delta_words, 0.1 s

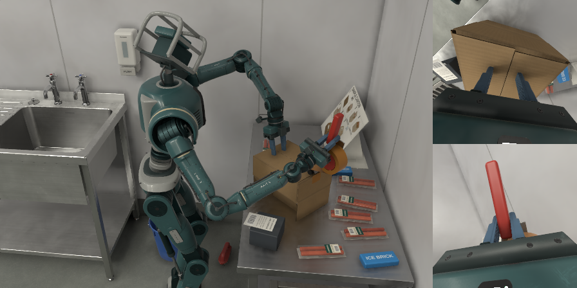R 416 776 1331, 77 -44 47, 59 18 -79, 22. L 250 959 1533, 13 98 -17, 80 0 60, 49. Base. Camera 1174, -1 52 86, 100 2 0

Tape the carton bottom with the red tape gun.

R right 3 down 2 near 1 tipaway 0 close 22 L down 9 away 2 tipleft 1 open 1 B500500500
